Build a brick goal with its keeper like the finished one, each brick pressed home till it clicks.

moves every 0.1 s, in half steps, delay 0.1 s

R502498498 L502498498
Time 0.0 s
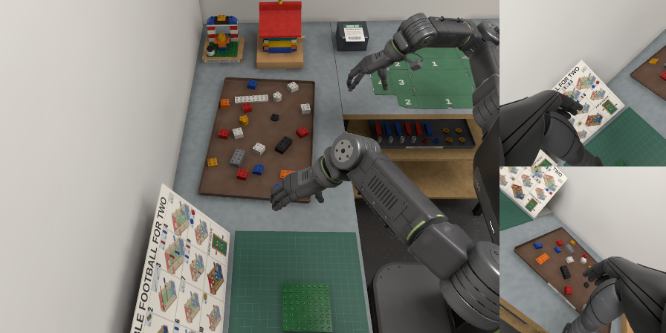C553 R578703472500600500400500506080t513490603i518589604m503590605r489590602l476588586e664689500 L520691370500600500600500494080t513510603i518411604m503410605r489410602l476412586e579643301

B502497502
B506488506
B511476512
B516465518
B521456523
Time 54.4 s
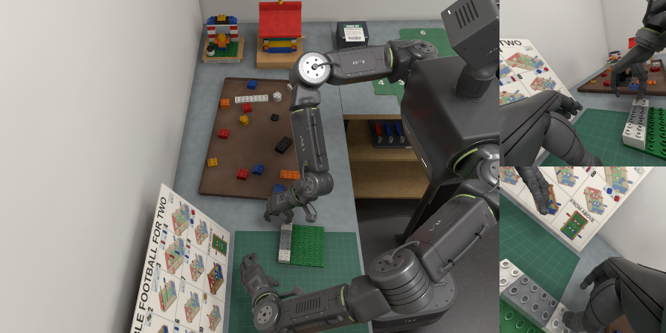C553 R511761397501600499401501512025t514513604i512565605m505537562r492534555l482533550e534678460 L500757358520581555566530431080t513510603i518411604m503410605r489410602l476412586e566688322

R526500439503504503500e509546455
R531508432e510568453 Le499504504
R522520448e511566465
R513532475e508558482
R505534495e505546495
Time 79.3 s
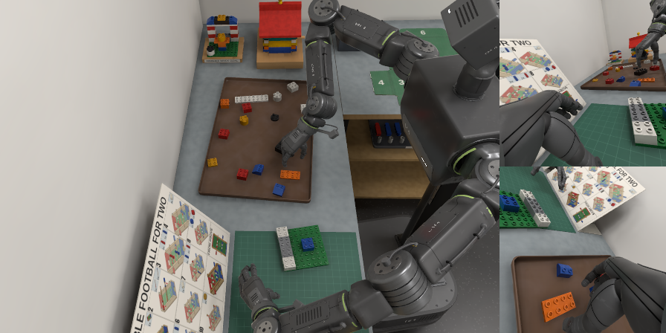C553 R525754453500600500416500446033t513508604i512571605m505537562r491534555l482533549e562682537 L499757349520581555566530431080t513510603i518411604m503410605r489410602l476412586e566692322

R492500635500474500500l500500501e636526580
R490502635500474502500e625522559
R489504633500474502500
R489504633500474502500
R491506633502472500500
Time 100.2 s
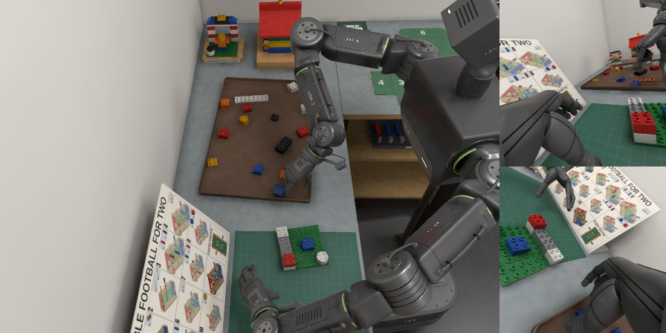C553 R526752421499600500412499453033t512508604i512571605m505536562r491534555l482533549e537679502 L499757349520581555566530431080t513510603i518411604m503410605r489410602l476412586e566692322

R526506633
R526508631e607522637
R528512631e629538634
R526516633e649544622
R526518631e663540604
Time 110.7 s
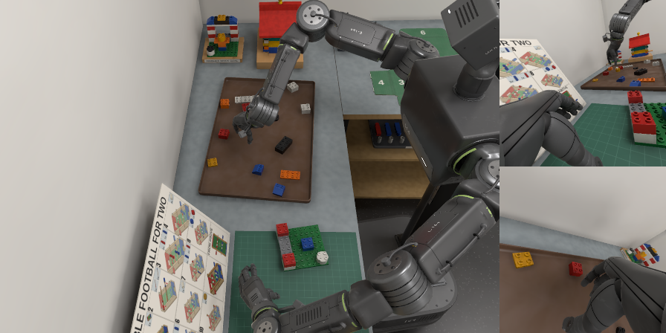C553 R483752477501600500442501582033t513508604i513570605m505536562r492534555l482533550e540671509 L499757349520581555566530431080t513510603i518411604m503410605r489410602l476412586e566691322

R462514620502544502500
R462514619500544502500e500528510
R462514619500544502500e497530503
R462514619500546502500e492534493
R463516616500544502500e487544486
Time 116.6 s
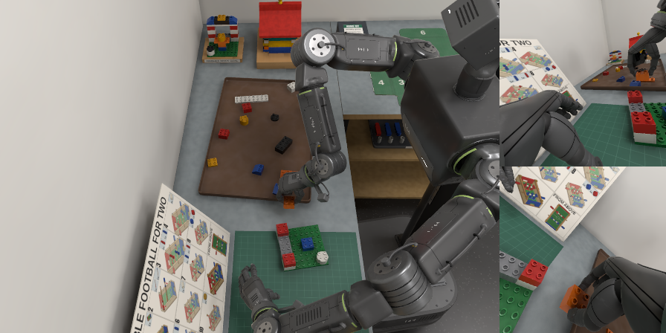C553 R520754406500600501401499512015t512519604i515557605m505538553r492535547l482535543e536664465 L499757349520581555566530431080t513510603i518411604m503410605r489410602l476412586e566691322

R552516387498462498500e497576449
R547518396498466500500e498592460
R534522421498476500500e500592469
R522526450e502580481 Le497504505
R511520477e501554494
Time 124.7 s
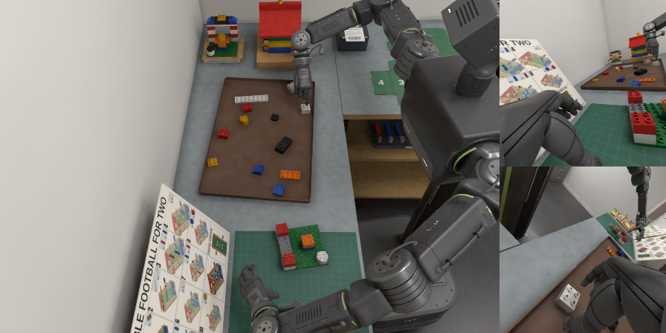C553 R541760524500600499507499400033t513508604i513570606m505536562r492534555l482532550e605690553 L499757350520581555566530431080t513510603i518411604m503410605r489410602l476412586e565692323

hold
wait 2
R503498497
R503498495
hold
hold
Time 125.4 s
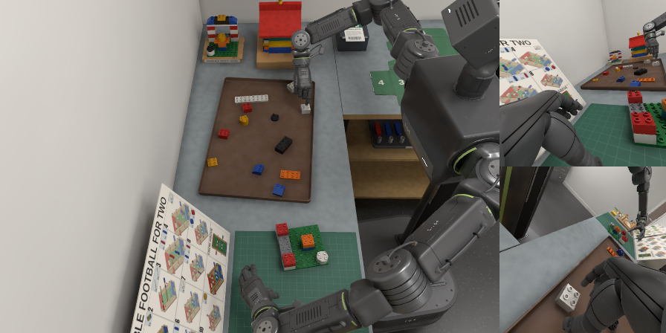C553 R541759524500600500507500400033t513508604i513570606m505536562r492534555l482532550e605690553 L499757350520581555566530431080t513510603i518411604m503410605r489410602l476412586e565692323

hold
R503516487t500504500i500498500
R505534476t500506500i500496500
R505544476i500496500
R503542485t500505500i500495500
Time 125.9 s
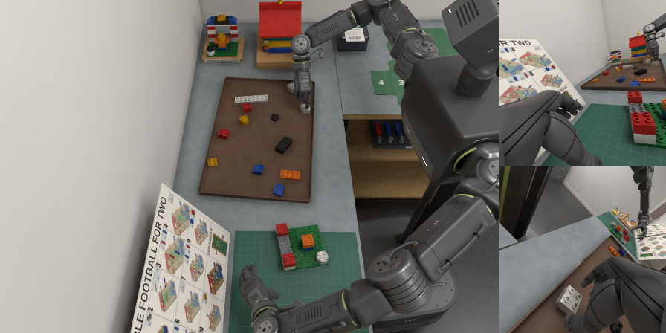C553 R541763522500600500507500400028t513512604i513568606m505536562r492534555l482532550e604690553 L499757350520581555566530431080t513510603i518411604m503410605r489410602l476412586e565692323

R503528493i500495500
Rt500504500i500495500
Ri500494500
R502494498t499504500i500494500
R502470498i500494500
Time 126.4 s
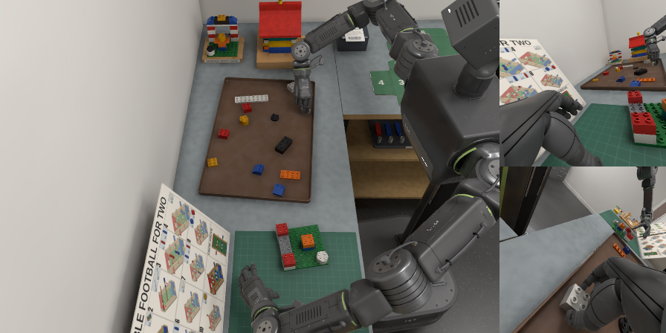C553 R541768520500600500507500400018t513517604i513560606m505536562r492534555l482532550e601689553 L499757350520581555566530431080t513510603i518411604m503410605r489410602l476412586e565692323

R500446492t499500500i500498499
R495444458500508502500t501511498i501487497m500500499r500500499l500500499
R489458419500518500500t503523494i504477492m500500497r500500497l501500498
R485470389500528500500t504531489i505471488
R482474375500536500500m500500497l501500498
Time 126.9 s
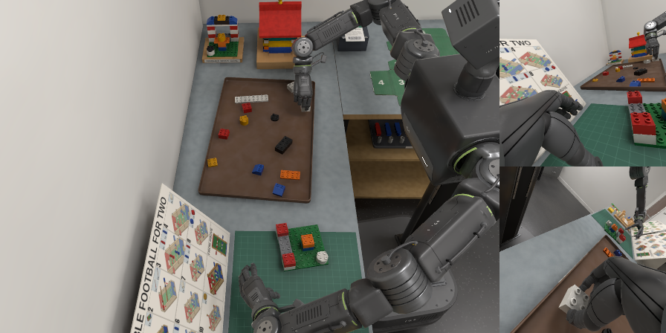C553 R539759509500600501498501400015t513518604i514557605m506536560r492534553l483532549e603689553 L500757350520581555566530431080t513510603i518411604m503410605r489410602l476412586e565692323

R480476369498538500500t504531488i504471487m500500497r500500498l501500498
R482476367498540500500r500500498
R482476367498540500500t503531488m500500497r500500498l500500498
R481476365498540502500
R481476365498538502500m500500497r500500498l500500498
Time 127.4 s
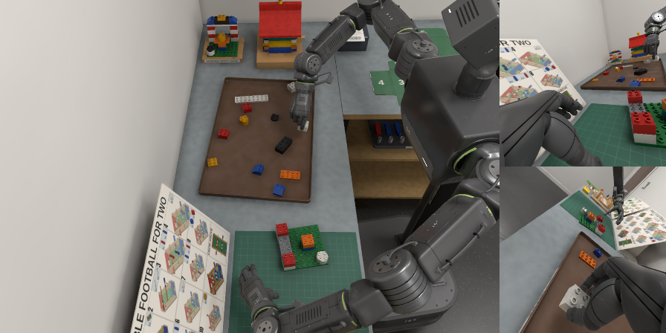C553 R535754480501600502469502405015t514519604i512557605m506536556r492533551l483533546e591687551 L499757350520581554566530431080t513510603i518411604m503410605r489410602l476412586e565692323

R481478365497538503500
R481482365496538501500
R481484365496540501500m500501499r500501498l500501499
R480486365498540502500e366502416
R479488363498540502500e365506396
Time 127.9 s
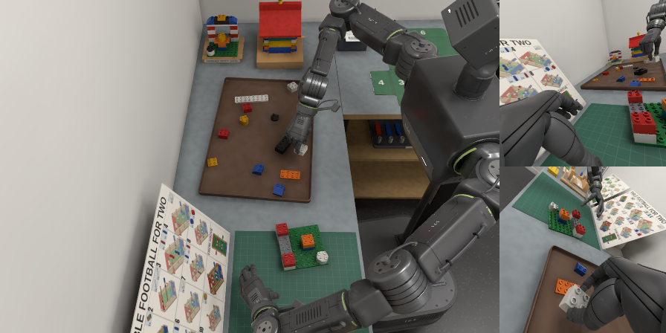C553 R531750454501600501445501417015t514519604i512557605m506537554r492534549l482533544e571687543 L499757349520581554566530431080t513510603i518411604m503410605r489410602l476412586e566692323

R479492363498540502500e372514380
R481494363497540503500t502531488m500501499r499501499l500501499e386524367
R481498363498540502500e398522356
R481500363498540502500e412516345
R481504365498540502500e429510337
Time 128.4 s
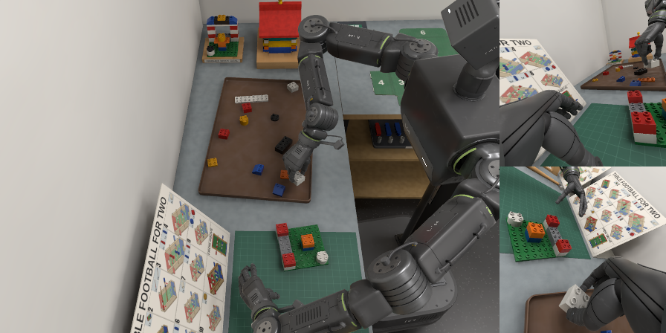C553 R526749424501600501423501437016t513519604i512557605m506538553r491535547l482534543e544689517 L499757349520581555566530431080t513510603i518411604m503410605r489410602l476412586e566691323

R481506365498540502500e444492334
R482506367498540502500e461468324
R480508367500538502500e478460321
R480508367500538502500e497474325
R480508369500538502500e514498335
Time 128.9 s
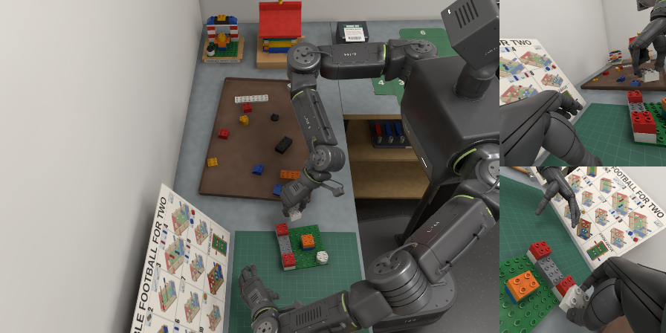C553 R521751391501600501406501465016t513519604i512557605m506538552r491535547l482535543e532685472 L499757349520581555566530431080t513510603i518411604m503410605r489410602l476412586e566691322

R482508375498538502500e526530353
R484510387498532502500e535552374
R488518415498522502500e534560409
R492522444e528556441
R497518474e517536472
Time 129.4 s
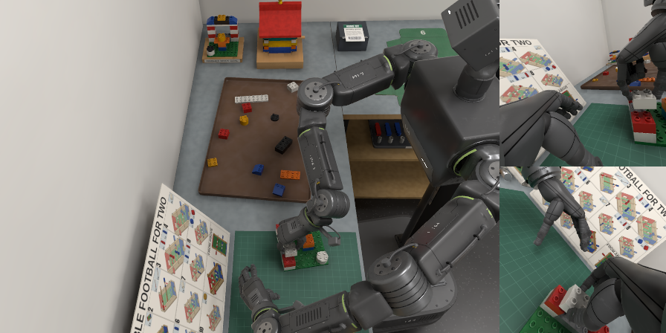C553 R517754369500600500401500485016t513519604i512557605m506538552r491535547l482535543e537692449 L499757349520581555566530431080t513510603i518411604m503410605r489410602l476412586e566691322

Re508522488
hold
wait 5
R501500504
Rt501531488r500501500
hold
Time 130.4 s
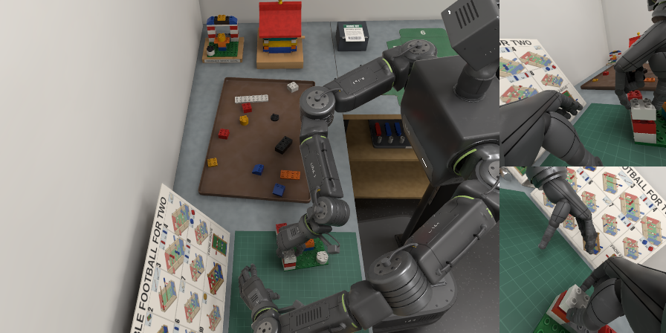C553 R517756367499600500401499486016t513519604i512557605m506538552r491535547l482535543e539697446 L499757349520581555566530431080t513510603i518411604m503410605r489410602l476412586e566691322

R503498503
hold
hold
R500500502500502500500
R500502502498504500500
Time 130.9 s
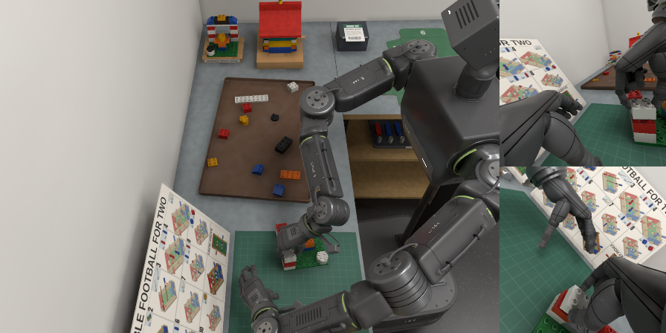C553 R517756368499600500401499486015t511519604i512557605m506538552r491536547l482535543e539697446 L499757349520581555566530431080t513510603i518411604m503410605r489410602l476412586e566691322

R502504502
R502506502
hold
R502504502
Rt505530488
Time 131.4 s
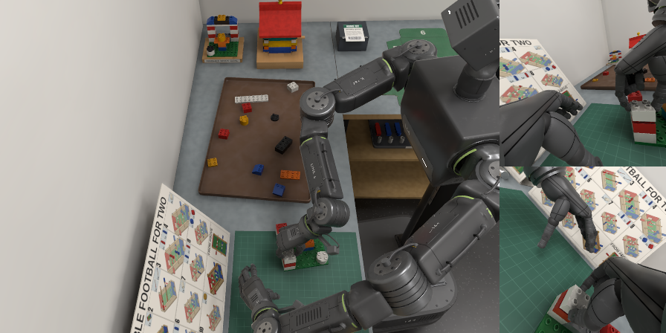C553 R517757367499600499401499488015t511519604i512557605m506538552r491536547l482535543e539697446 L499757349520581555566530431080t513510603i518411604m503410605r489410602l476412586e566691322

hold
hold
R500508502
R500516502
R503520503
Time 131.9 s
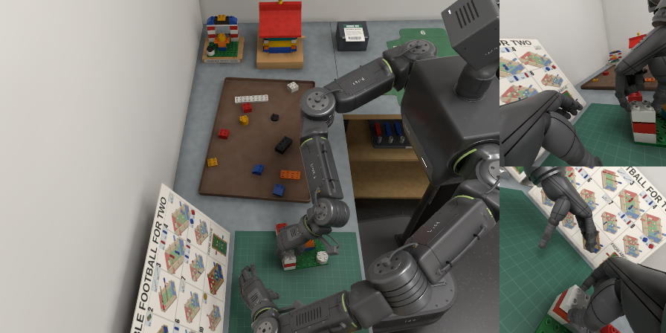C553 R517757367499600499401499488016t512519604i512557605m506538552r491536547l482535543e539698446 L499757349520581555566530431080t513510603i518411604m503410605r489410602l476412586e566691323

R501522504
Re504520501
R500518502
hold
hold
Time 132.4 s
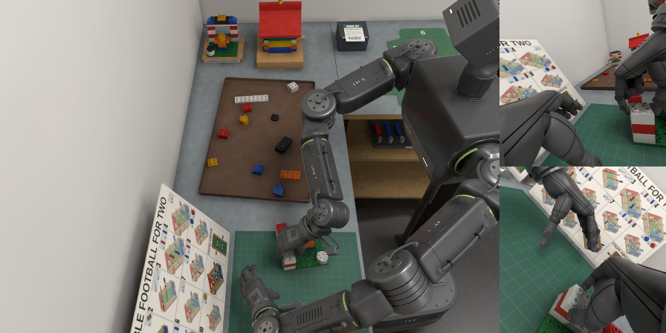C553 R517758367499600499401499487015t512519604i512557605m506538552r491536547l482535543e540700446 L500757349520581555566530431080t513510603i518411604m503410605r489410602l476412586e565692323

R503508503t502523493i504477491
R503500503t501508498i502492498
R502498502t500499500i500501500
R500496502t500499500
R503490503t500499500i500501500e499488494
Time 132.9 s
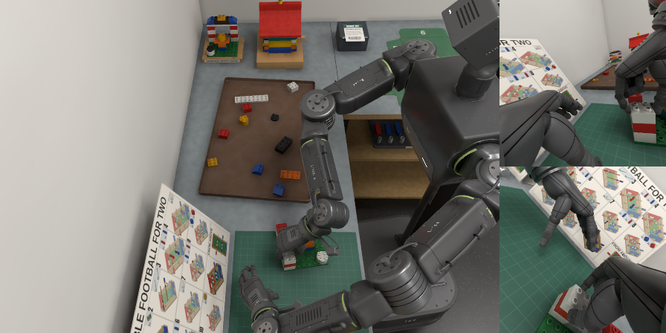C553 R517758367499600499401499488018t512517604i512558605m506538552r491536547l482535543e540700446 L499757349520581555566530431080t513510603i518411604m503410605r489410602l476412586e566692323

R504482507t500499500i500502500e495476503
R506466527500498500500t500496500i500505500m500499501r500499501l500500501e484458522
R507454554500494500500t500491500i500512500m500499505r500499504l500499503e474448551
R511458588500488500500i500510500r500499503e467436583
R512470614500484500500m500500505r500499506l501499505e469422603 Le498508502
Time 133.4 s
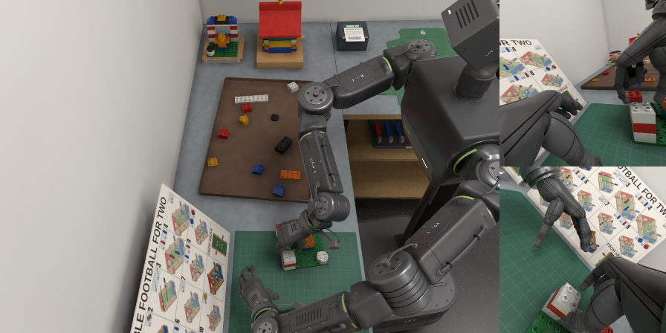C553 R517752373499600499401499485028t512511604i512567605m506537555r491535549l482534545e536690454 L499757349520581555566530431080t513510603i518411604m503410605r489410602l476412586e566691322

R513482630502484498500t501498501m500500505e478406609
R514486634502484498500e489410613
R517490636502484498500m500500503r500500502e498436617
R517490636502484498500l500500501e506460634
R517490637502484498500e517474636
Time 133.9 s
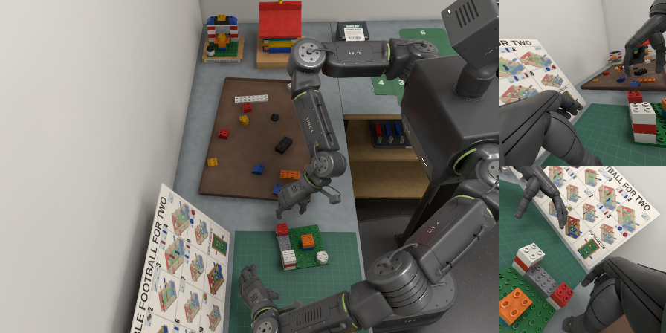C553 R520748401499600499404499473033t513508605i512571605m506537561r492534555l482533549e533674480 L499757349520581555566530431080t513510603i518411604m503410605r489410602l476412586e566692322

R515490636502484498500e528484641
R517492636502482500500e541496647
R515492636502482500500
R515494636502482500500
R515496636502484500500
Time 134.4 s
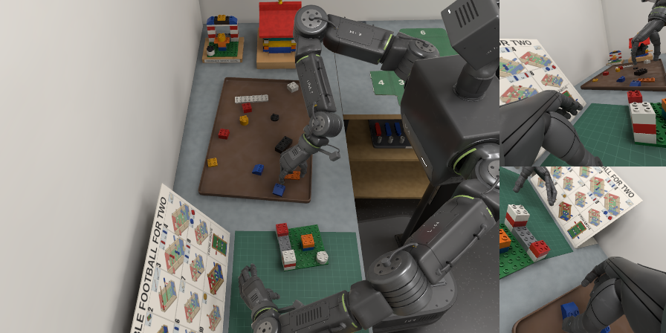C553 R523746430499600499408499461033t513508605i512571605m506537562r492534555l482533550e543672513 L499757349520581555566530431080t513510603i518411604m503410605r489410602l476412586e566692322

R517498636502484500500e611530648
R518500633502484500500e630548642
R518504631500486500500e643552623
R516506632500490500500e650552601
R514508632
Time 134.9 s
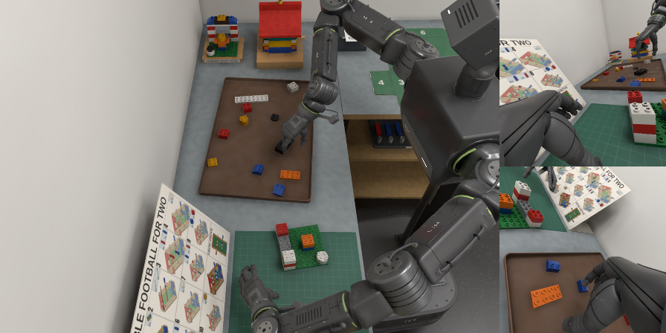C553 R526747460500600499413499450033t513508605i512571605m506537562r492534555l482533550e572681543 L499757349520581555566530431080t513510603i518411604m503410605r489410602l476412586e566692322

R514510634502498500500
R516512632
R516514632
R516516632
R516518632
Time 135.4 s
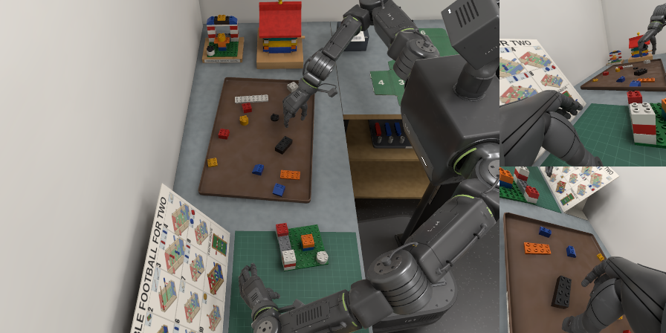C553 R528749487500600499414499449033t513508605i512571605m506537562r492534555l482533550e599689552 L499757350520581555566530431080t513510603i518411604m503410605r489410602l476412586e566692322

R513518630
R513520630
R515520630e560508493
R515520630e545514492
R515520630e533516493
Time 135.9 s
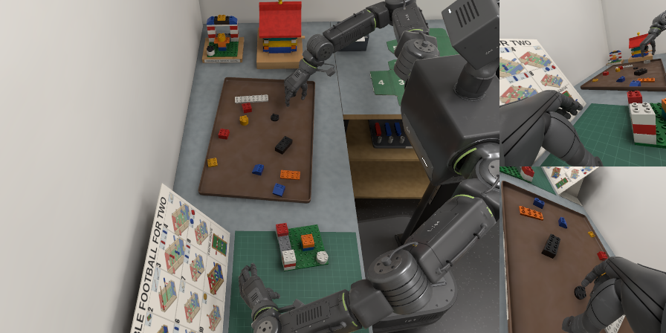C553 R531754519500600499414500449033t513508605i512571605m506537562r492534555l482533550e621692552 L499757350520581555566530431080t513510603i518411604m503410605r489410602l476412586e566692323

R515520630e523512495
R514518624e507516496
R514516612
R511514588
R509510563
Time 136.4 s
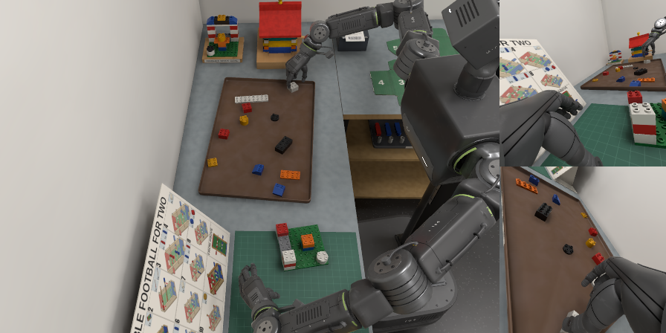C553 R534758544500600499414499449033t513508605i512571605m506537562r492534555l482533550e624695551 L499757350520581555566530431080t513510603i518411604m503410605r489410602l476412586e566692323

R506504536
R503500516
hold
hold
hold
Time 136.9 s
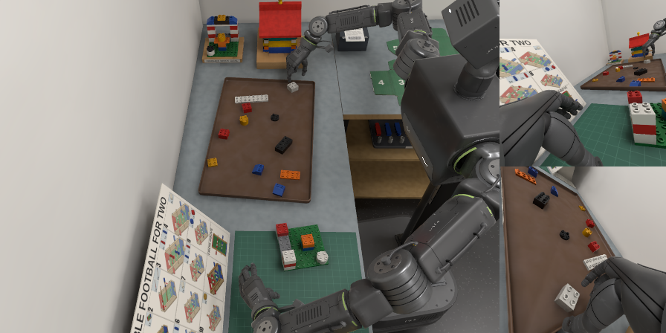C553 R535759553500600500414500449033t513508605i512571605m506537562r492534555l482533550e623696551 L499757350520581555566530431080t513510603i518411604m503410605r489410602l476412586e566692323

hold
hold
R503498495
hold
hold
R502498498
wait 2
R491518494t500504500i501495500
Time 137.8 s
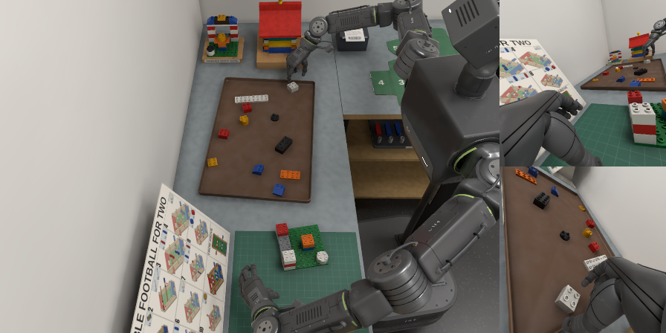C553 R535759552500600500414500449033t513508605i512571605m506537562r492534555l482533550e623696551 L499757350520581555566530431080t513510603i518411604m503410605r489410602l476412586e566692323

R481534488
R481546488i500495500
R490542490t500504500i500495500
R497528497t500504500i500495500
Ri500495500
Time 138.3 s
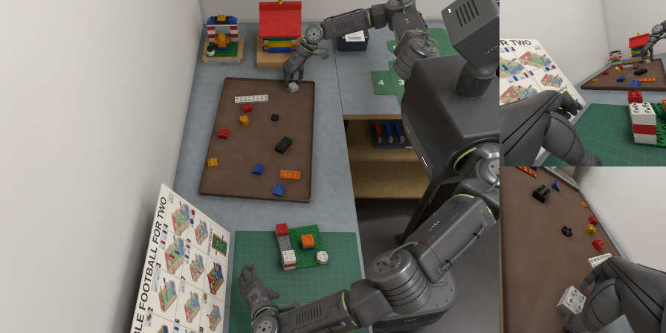C553 R532766551500600500414500449026t513512605i513565605m506537562r492534555l482533550e618696552 L499757350520581554566530431080t513510603i518411604m503410605r489410602l476412586e566692323

Rt500504500i500495500
R502494500t500505500i500495500
R502470500t500505500i500495500
R500446492t500501500i500499500
R497444458500502500500t500512497i501489497r500500499l500500499e514494499
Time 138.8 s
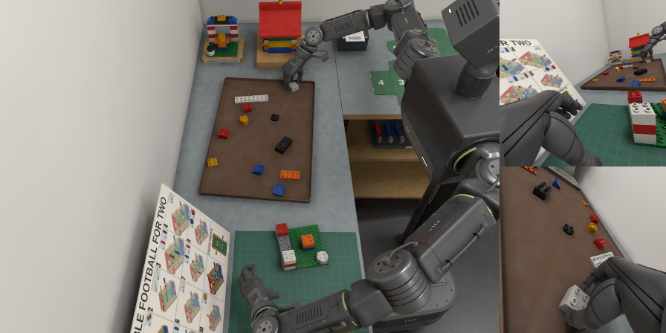C553 R531765551500600500414500449018t513517605i513559606m506537562r492534555l482533550e619695552 L499757350520581555566530431080t513510603i518411604m503410605r489410602l476412586e566692323

R494458422500504500500t501523493i503478492m500500497r500500497l500500498
R489472392500506500500t503531488i505471487l501500498
R488476378500508500500l501500498
R487476372498510500500t503530489i506470487m500500497r500500498l501500498e478484505
R487476372498510500500r500500498e468492505
